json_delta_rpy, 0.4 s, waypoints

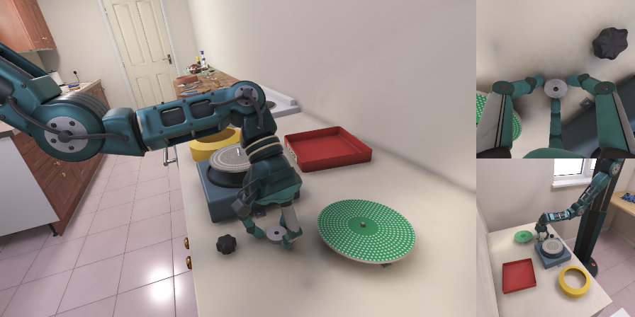R 368 -387 916, 0 0 -100, 58 82 0, 47, tips 0 -32 152, 28 16 153, -27 16 152. Base. Camera 39 -554 1263, 74 51 -45, 50 -85 -15

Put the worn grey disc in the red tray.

{"arm": {"position": {"x": -0.1, "y": -0.1, "z": 11.9}, "grip": 0.35, "thumb": {"thumb_x": 0.0, "thumb_y": -2.3, "thumb_z": -0.1}, "index": {"index_x": 2.3, "index_y": 1.3, "index_z": 0.0}, "middle": {"middle_x": -2.3, "middle_y": 1.9, "middle_z": 0.0}}, "base": {"forward": -0.7, "left": 0.0, "turn_left": 0.0}}
